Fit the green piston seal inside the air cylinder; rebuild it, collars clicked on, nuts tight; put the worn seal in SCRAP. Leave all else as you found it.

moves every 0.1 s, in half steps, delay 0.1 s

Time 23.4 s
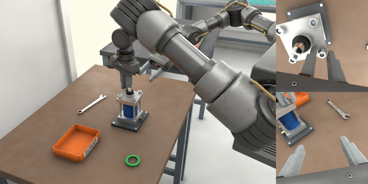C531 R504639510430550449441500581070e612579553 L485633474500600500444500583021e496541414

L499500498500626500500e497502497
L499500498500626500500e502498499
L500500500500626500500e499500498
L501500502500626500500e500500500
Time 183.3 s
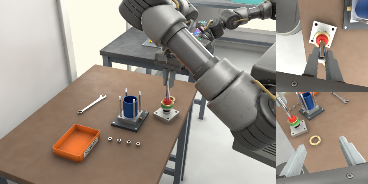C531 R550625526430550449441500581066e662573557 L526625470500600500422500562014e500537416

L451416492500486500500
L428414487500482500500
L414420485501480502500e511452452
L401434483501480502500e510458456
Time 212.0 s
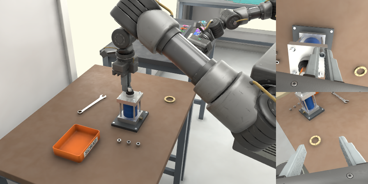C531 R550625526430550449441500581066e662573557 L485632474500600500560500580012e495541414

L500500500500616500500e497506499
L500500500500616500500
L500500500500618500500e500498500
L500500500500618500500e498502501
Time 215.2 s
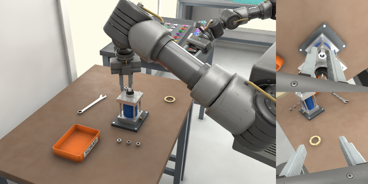C531 R550625526430550449441500581066e662573557 L485633474500600500597500525021e491548413

L500498500500382500500e500500500
L500500500500384500500e502498499
L500500500500384500500e500500500
L499500498500382500500e500498500
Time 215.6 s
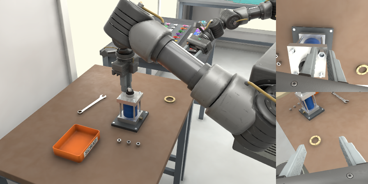C531 R550625526430550449441500581066e662573557 L485633474500600500547500588021e491548413

L500498500500384500500e500498500
L500500500500384500500e501502502
L500500500500382500500e501502502
L500500500500382500500e498504501
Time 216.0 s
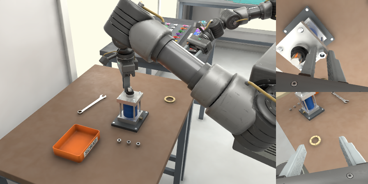C531 R550625526430550449441500581066e662573557 L485632474500600500467500594021e491548413

L499498498500382500500e500498500
L499500498500382500500e501500502
L499500498500382500500e503496501
L500500500500382500500e501500502
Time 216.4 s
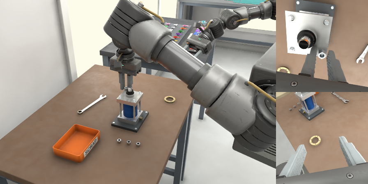C531 R550625526430550449441500581066e662573557 L485632474500600500408500539021e491548413

L500500500500384500500e500500500
L500500500500388500500e500502500
L500500500500402500500e500500500
L502498499500438500500
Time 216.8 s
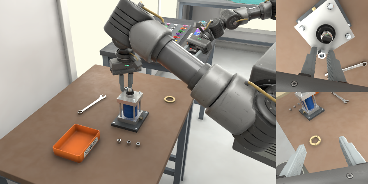C531 R550625526430550449441500581066e662573557 L485633474500600500408500460021e491548413

L502500499
hold
hold
hold
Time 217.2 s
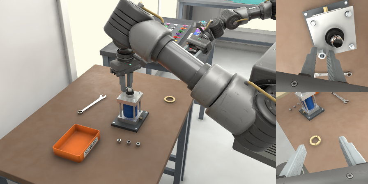C531 R550625526430550449441500581066e662573557 L485633474500600500423500437021e491548413

L500500500500500500479
hold
hold
hold
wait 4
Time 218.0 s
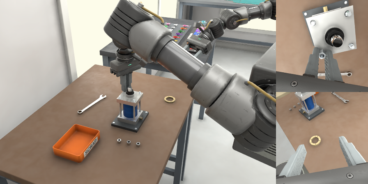C531 R550625526430550449441500581066e662573557 L485633474500600500423500437012e491548414

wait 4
L500498500500536500500
L500500500500574500500
L498500501500600500500e513478502
L498498501500608500500
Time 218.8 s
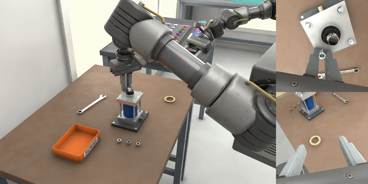C531 R550625526430550449441500581066e662573557 L485633474500600500410500457012e491547413

L500498500500614500500
L500498500500618500500
L500500500500618500500
L500500500500618500500e507494502
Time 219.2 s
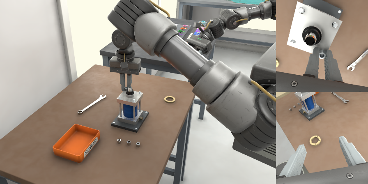C531 R550625526430550449441500581066e662573557 L485633474500600500403500524012e494543414

L500500500500616500500e503500501
L500500500500618500500e500502500
L500500500500618500500e498502501
L500500500500616500500e498502501
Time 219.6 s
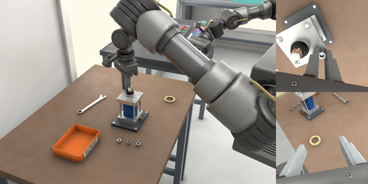C531 R550625526430550449441500581066e662573557 L485633474500600500462500593012e495542414

L500500500500616500500e500500500
L500500500500616500500e500500500
L500500500500616500500
L500498500500618500500e500500500
